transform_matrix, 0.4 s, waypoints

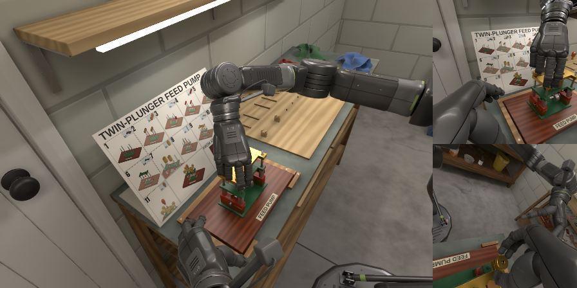R 516 -19 164, 0 0 -100, -42 91 0, 27, tips 15 26 125, 24 68 125, 6 68 125, -10 40 66, -22 39 60. L 519 139 152, -13 -60 -79, -89 43 -18, 96, tips 15 12 123, 21 -106 124, 4 -106 125, -13 -107 122, -28 -104 102. Base. Camera 426 362 610, 26 -71 -65, -96 -28 -8
right matrix: -0.906 -0.422 -0.002 0.516 -0.422 0.906 0.000 -0.019 0.002 0.001 -1.000 0.164; gripper: 0.027; thumb: 0.015 0.026 0.125; index: 0.024 0.068 0.125; middle: 0.006 0.068 0.125; ring: -0.010 0.040 0.066; little: -0.022 0.039 0.060
left matrix: -0.446 -0.886 -0.130 0.519 -0.674 0.428 -0.602 0.139 0.589 -0.181 -0.788 0.152; gripper: 0.096; thumb: 0.015 0.012 0.123; index: 0.021 -0.106 0.124; middle: 0.004 -0.106 0.125; ring: -0.013 -0.107 0.122; little: -0.028 -0.104 0.102
base: 0.000 0.000 0.000

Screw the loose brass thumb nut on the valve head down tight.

right matrix: -0.972 -0.233 -0.003 0.517 -0.233 0.972 -0.001 -0.019 0.003 0.000 -1.000 0.164; gripper: 0.004; thumb: 0.016 0.037 0.123; index: 0.024 0.061 0.124; middle: 0.006 0.061 0.124; ring: -0.010 0.040 0.064; little: -0.021 0.040 0.058
left matrix: -0.446 -0.886 -0.130 0.519 -0.675 0.428 -0.602 0.139 0.589 -0.180 -0.788 0.152
